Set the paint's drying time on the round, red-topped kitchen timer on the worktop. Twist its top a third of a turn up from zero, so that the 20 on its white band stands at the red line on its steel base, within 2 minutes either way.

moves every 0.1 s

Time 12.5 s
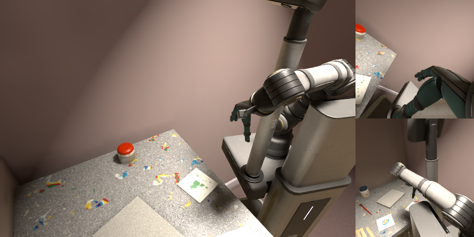C536 R549596373500600500481500598081t513490603i518589604m503590605e619564393

R501499501
R503497498498498501500
R507493492494496501500
R513487483489492502500
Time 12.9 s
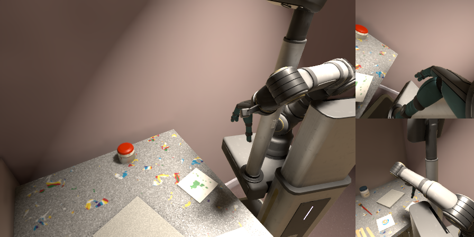C536 R550596372500600498480501598081t513490603i518589604m503590605e620564394

R520481474484488503500
R528475466479484504500
R536469460475480504500
R542463460473478506500
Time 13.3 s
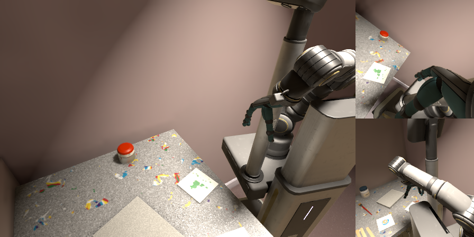C536 R559587360498597474461523589081t513490603i518589604m503590605e625562400

R547458462473478507500
R552454470474480510500
R556452479476482512500
R559451491479485515500
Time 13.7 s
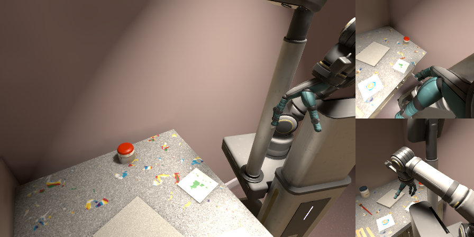C536 R575573349496585448440540570081t513490603i518589604m503590605e635564407

R561451504482489517500
R560454517484493519500
R558457530486497520500e541528530
R552462543487501520500
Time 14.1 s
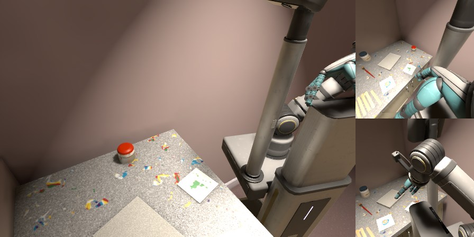C536 R591560352486575435428538559081t513490603i518589604m503590605e649571415

R545467555488505520500
R531475564490510518500
R517482571493514516500
R500490574496517512500e520528517
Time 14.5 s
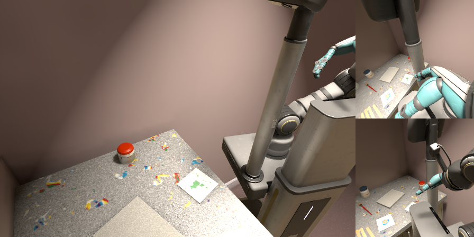C536 R602550370466561428426530560081t513490603i518589604m503590605e660582424

R485497574499520508500e514521512
R473504571501521503500e508513506
R463508567504522500500e504506499
R455512561506522497500e499498493
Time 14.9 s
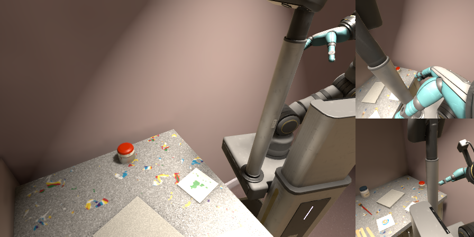C536 R593550395447558438440526576081t513490603i518589604m503590605e663588427

R448514556508523494500e494489489
R443516550509522492500e488481485
R438517546511521491500e483475483
R435519541512519489500e477470482
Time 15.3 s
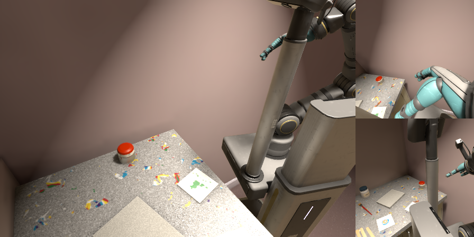C536 R575555411440568457461522589081t513490603i518589604m503590605e661583424

R433521538513517488500e471466482
R432524536514514487500e465464484
R432526533515511486500e460464486
R431529531516508485500e455464489
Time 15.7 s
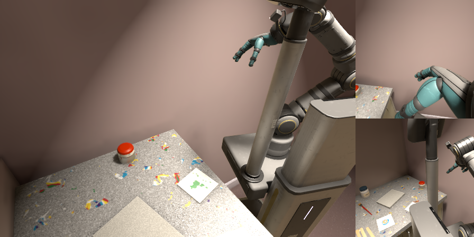C536 R557561421444579474475514596081t513490603i518589604m503590605e651573419

R431532527516505484500e449465492
R430535522517500483500e444468495
R430538516518496482500e438471498
R429539508519491481500e434475501
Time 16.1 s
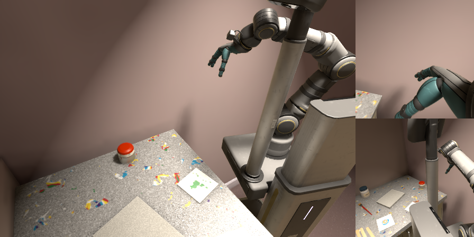C536 R533573429462592493478499598081t513490603i518589604m503590605e634562417

R429540499519486481500e431480504
R430540489518481481500
R431540481517476482500
R433539473516472483500
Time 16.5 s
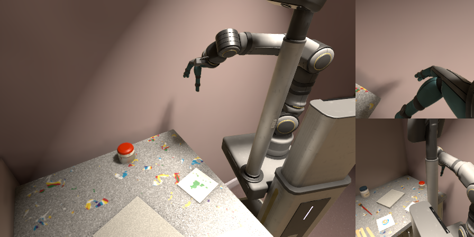C536 R512585426482598506457487589081t513490603i518589604m503590605e613556418

R435538468515469484500
R437537465513467485500
R440536464511465486500
R443536464510464487500
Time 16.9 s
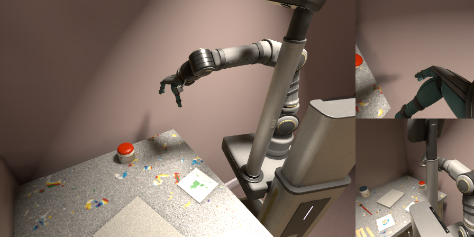C536 R495595417494599515430485570081t513490603i518589604m503590605e593558419

R446535465509463488500
R450534467508462489500
R454533468508462489500
R458532471507461490500
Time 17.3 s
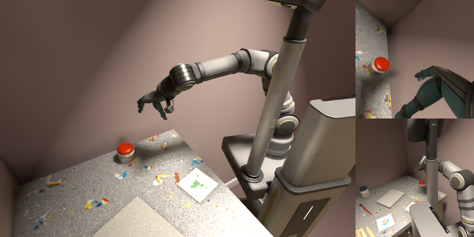C536 R477607405499597524405491531081t513490603i518589604m503590605e578564418

R462532473506461490500
R466531476505461491500
R470529478504461492500
R474526481502461493500
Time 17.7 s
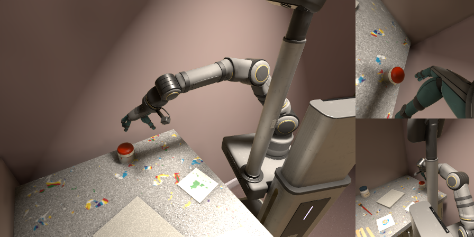C536 R466616396498595530401501489081t513490603i518589604m503590605e567571419

R477523485500460494500
R480519488498460496500
R482516491497460498500
R485512495495461501500
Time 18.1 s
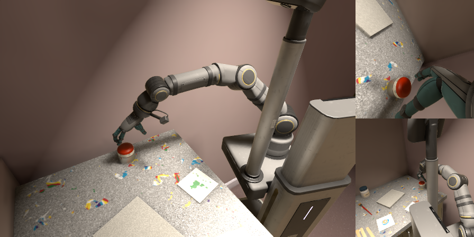C536 R460623392490596526415506448081t513490603i518589604m503590605e559578424

R487510497494461503500
R490508500493463504500
R493507502493467505500
R495505503494473505500
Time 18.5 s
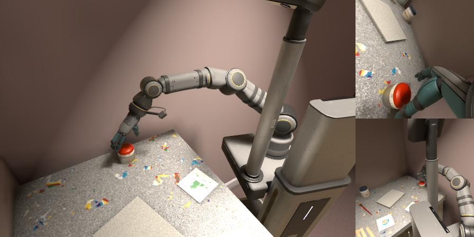C536 R456626391479597513442498419081t513490603i518589604m503590605e554586431

R498504503495480505500
R499502502497487503500
R500501501498493502500
R501500501
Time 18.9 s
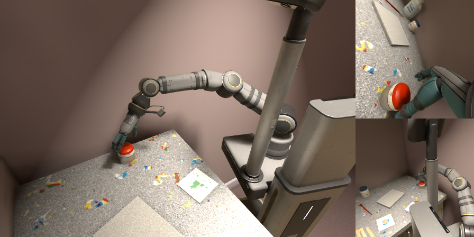C536 R455627391474596506454494411081t513490603i518589604m503590605e552590435

hold
hold
R501499501
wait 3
R502499502
hold
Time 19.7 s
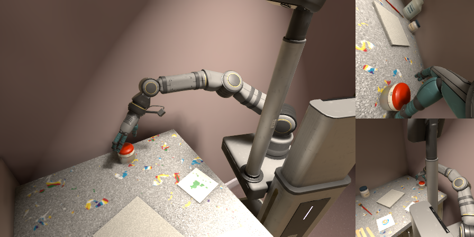C536 R455627391474596506455493411081t513490603i518589604m503590605e552590435

hold
hold
R501500501
R498507502500499500500t500505501i500495501m500495500
R495514502
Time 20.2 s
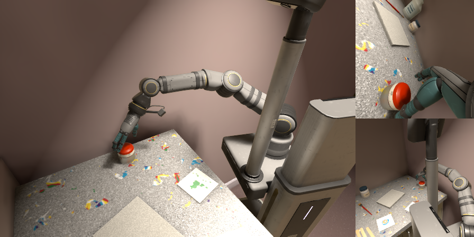C536 R455627391474596506455493411081t513491604i518588605m503589605e552591435

R495520503i500495501m500495500
R496522502t500505501m500499500
R498519502t500512501i500493501m500497500
R499514502t500503500i500499500m500499500
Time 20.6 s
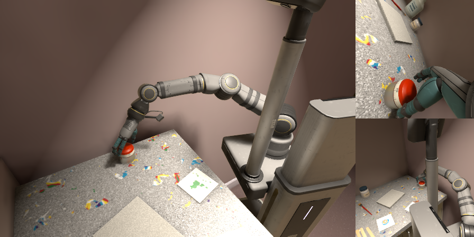C536 R454633392474596506455493411075t513496605i518583606m503584605e550594436

Rt500507501i500496501m500496500
R501503501t500494499i500503499m500499500
hold
Rm500501500
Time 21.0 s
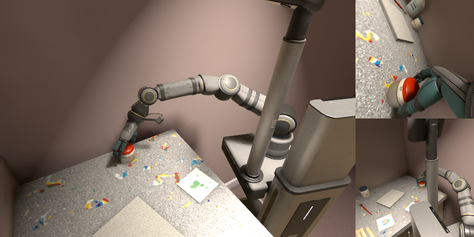C536 R453636392474596506455493411070t513499605i518581606m504582605e550594436

hold
hold
Rt500506500i500494500m500494500
Rt500512500i500488500m500488500
Rt500513500i500487500m500488500
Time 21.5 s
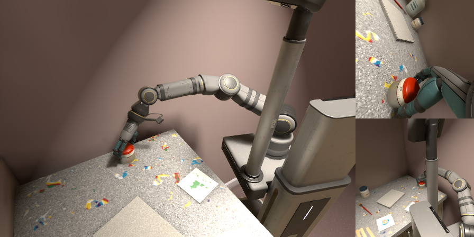C536 R453636392474596506455493411063t513502605i518577605m504577605e550594436

R501500501t500504500i500499500m500496500
Rt500514500i500492500m500498499
Rt502529497i499483499m500493499
Rt503539492i499475497m500488498
hold
Rt503539490i499473496m501485498
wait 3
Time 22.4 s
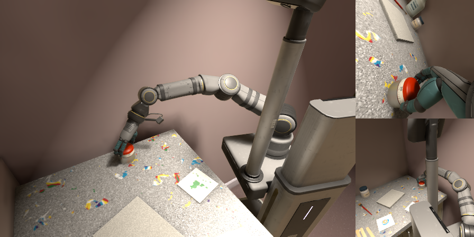C536 R453636392474596506455494411055t513506605i518573605m503574605e550594436

R501501501
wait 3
R500503501
R500506501
R501508501
R501510501
R500511501
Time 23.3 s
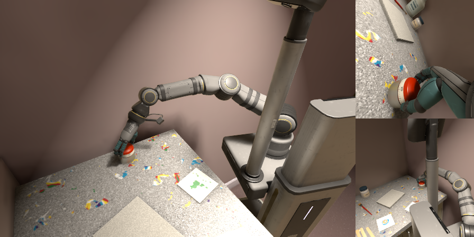C536 R453636392473596506455493411055t512506605i518573605m503574605e550594436

hold
R500511501500499499500
hold
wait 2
R500511501499504498500
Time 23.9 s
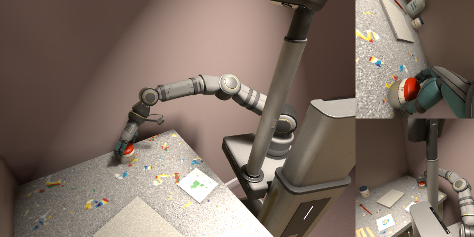C536 R454636392473596506455493411055t511506604i517573605m503574605e550594437

R499511500499509497500
R499511500498516496500
R498511500497522495500
R498511500496528494500
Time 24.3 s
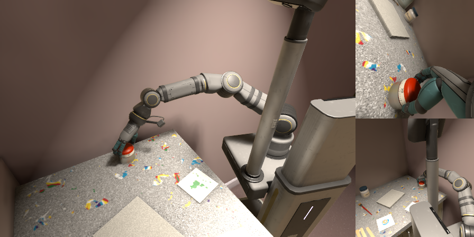C536 R454637391477597507440492420054t508506604i518572605m503573605e551591436

R498511500495533493500t507538491i499475496m500487498
R498511500494536493500
R498511501493537494500
R498511501492537495500t508537492i499476496
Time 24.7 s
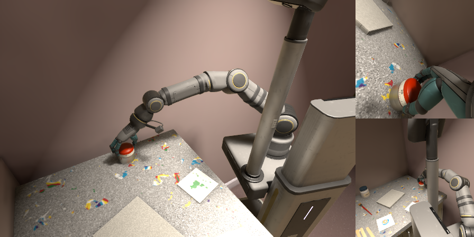C536 R453637391485599508417492445054t506506604i518572605m503573605e554585430

R498511501492537495500
R498511501492537496500
R498510502491537497500t509535493i498478497m501488498
R498510502491537498500
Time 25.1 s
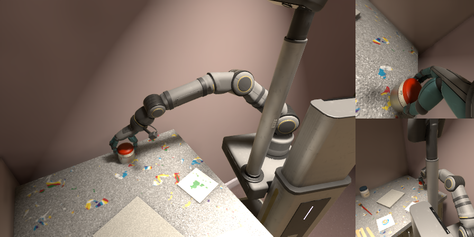C536 R453637391492600503401492487054t505506604i519572605m503573605e556582421

R499510502491537499500
R499511502491537500500
R499511501491538501500
R500511501492538502500
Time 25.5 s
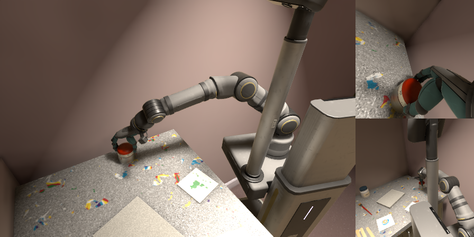C536 R453637391492600496404493527054t505506604i518572605m503573604e557582413

R500511501492538503500t509536493i499477497
R500511501492537504500
R500511501492537504500t509537492i498476496
R500510500493537505500
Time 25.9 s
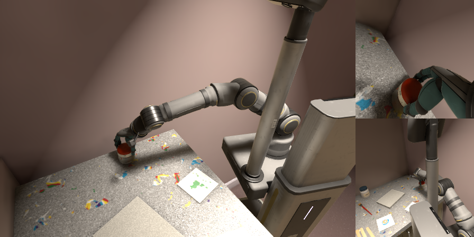C536 R452637391486599492422493563054t505506604i519572605m503573604e556585406

R500511500494536505500
R500511500495532505500
R500511500496527505500
R500510499498520504500
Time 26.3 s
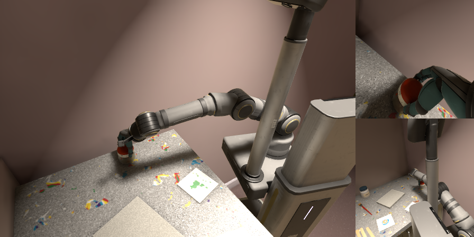C536 R452637391478597493448494585054t505506604i519572605m503573604e553592401

R500510499499514503500
R500508499
R499506499
hold
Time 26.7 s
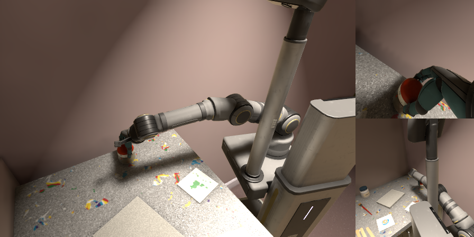C536 R452637391476597495456493589054t506506604i519573605m503574604e552596399

hold
R500506500
hold
hold
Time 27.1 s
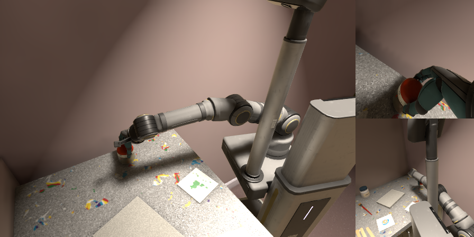C536 R452637391476597495456493589054t506506604i519573605m503574604e551596399

hold
R500504500t506528496i499481498m500490499
R500501500t502510500i499494500m500497500
R500498500t500499500i500501500m500501500
R501495501t500499500i500501500m500501500
R503486502t500498500i500501500m500502500
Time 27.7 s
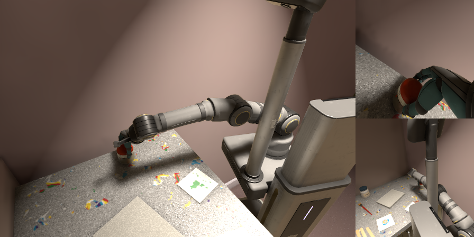C536 R452637391476597495456494589058t506504604i519575605m503575604e551597399

R507476503t500498500i500502500m500502500
R513467504t501494500i500505500m500505500
R518463504t504490500i499510500m501510501
R522466505t505488500i499509500m501512501
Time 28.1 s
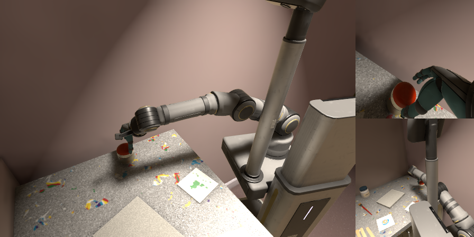C536 R455628392475597495456493590070t507498604i519581606m503581605e554590399

R524472505t505491499i499508499
R523481505i499504499e519470509
R519487505t502499500
R513493504
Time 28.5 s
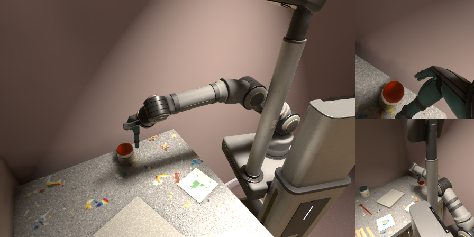C536 R462621393475597495456493590081t512489603i518588605m504589605e561580402

Ri500501500
hold
hold
hold
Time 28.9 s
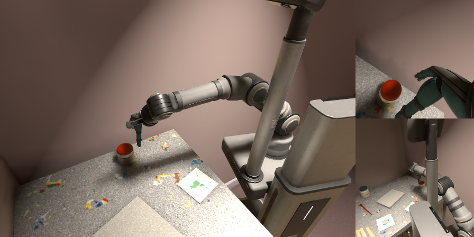C536 R463620393475597495456493590081t513490603i518588605m504589605e562578403

hold
hold
hold
hold
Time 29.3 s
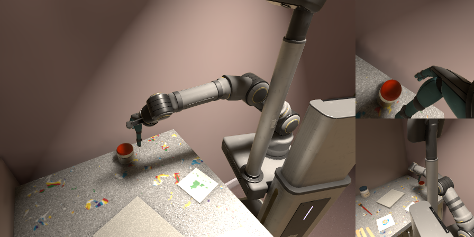C536 R463620393475597495456493590081t513489603i518588605m504589605e562578403

hold
hold
hold
hold
